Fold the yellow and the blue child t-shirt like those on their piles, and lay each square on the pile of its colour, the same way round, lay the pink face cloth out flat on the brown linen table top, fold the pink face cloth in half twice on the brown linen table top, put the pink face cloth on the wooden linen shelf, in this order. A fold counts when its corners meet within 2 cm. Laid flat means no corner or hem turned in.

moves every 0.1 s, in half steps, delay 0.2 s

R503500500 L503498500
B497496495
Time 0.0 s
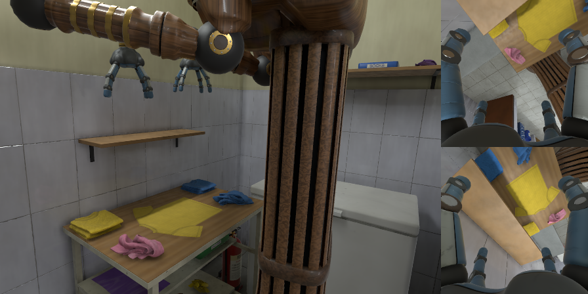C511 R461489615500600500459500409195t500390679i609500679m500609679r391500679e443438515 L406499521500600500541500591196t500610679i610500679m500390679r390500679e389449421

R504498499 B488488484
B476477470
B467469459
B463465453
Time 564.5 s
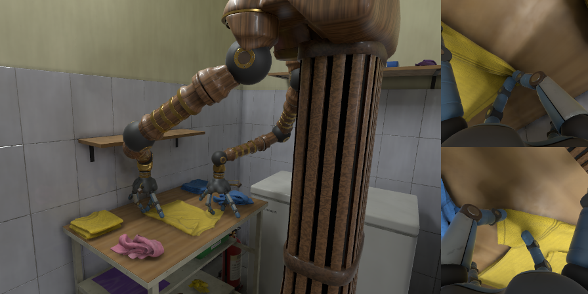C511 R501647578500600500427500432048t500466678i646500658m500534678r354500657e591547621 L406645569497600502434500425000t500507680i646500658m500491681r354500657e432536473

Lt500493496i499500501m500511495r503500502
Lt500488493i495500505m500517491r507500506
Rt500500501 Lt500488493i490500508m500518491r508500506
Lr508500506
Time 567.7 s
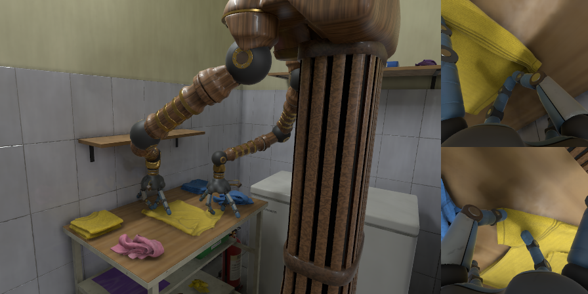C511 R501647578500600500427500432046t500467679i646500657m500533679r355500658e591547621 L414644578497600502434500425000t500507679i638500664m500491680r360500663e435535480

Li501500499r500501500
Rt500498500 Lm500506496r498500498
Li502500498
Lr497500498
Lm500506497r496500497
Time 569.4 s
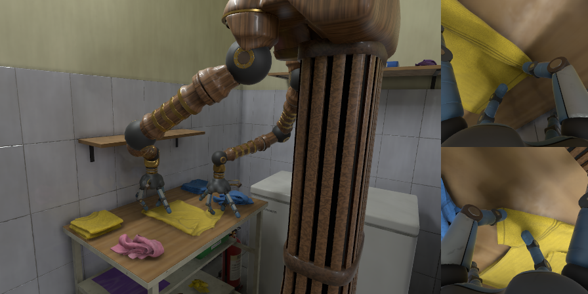C511 R501647578500600500427500432047t500467679i646500657m500533679r354500658e591547621 L413642573498600503434501425050t500535679i645500658m500466679r360500663e431535473

Rm500501500 L494498477500500497500r497500497
Rt500499500 L496500485
L499502493499500498500
L502506496
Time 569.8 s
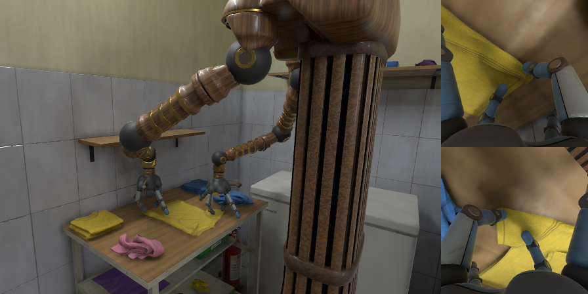C511 R501647578500600500427500432047t500467679i646500657m500534679r354500658e591547621 L412641568500600503434502425048t500534679i645500659m500467679r363500665e430536468

L500508497r494500495
L500508497
L502506499
L503506498r495500496
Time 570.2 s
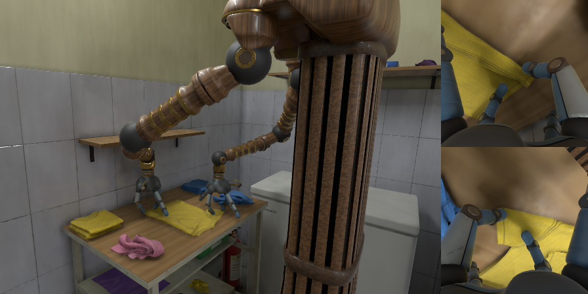C511 R501647578500600500427500432048t500466679i646500657m500534679r354500658e591547621 L412643567500600502433502425048t500534679i645500659m500467679r362500665e430536469

L502508496r495500496
L500508497r495500496
L500506497r496500496
L502506499r497500497
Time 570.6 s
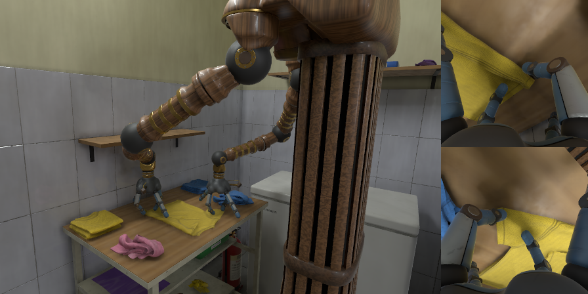C511 R501647578500600500427500432048t500466679i646500657m500534679r354500658e591547621 L412645567500600502433502425048t500534679i645500659m500467679r358500661e431537470

L502506496
L502504496
L500502497
hold
